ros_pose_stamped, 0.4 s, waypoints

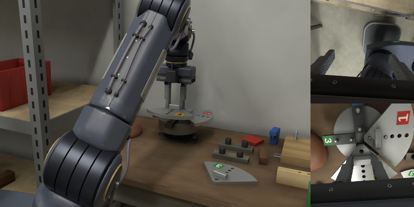R 555 -229 123, 0 0 -100, -9 -100 0, 36. L 230 267 251, 0 0 -100, 0 -100 0, 110. Base. Camera -397 -490 414, 91 31 -28, 33 -94 1
right_pose: {position: {x: 0.5551, y: -0.2293, z: 0.1227}, orientation: {x: -0.999, y: 0.047, z: 0.001, w: 0.001}}
right_gripper: {position: 0.0355}
left_pose: {position: {x: 0.2300, y: 0.2666, z: 0.2505}, orientation: {x: 1.000, y: 0.000, z: -0.001, w: 0.000}}
left_gripper: {position: 0.1100}
base: {forward: 0.0000, left: 0.0000, turn_left: 0.000}

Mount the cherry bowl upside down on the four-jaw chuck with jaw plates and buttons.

right_pose: {position: {x: 0.5543, y: -0.2281, z: 0.1105}, orientation: {x: -0.999, y: 0.052, z: 0.001, w: 0.001}}
right_gripper: {position: 0.0256}
left_pose: {position: {x: 0.2299, y: 0.2667, z: 0.2505}, orientation: {x: 1.000, y: 0.000, z: 0.000, w: 0.000}}
base: {forward: -0.0001, left: 0.0001, turn_left: 0.000}
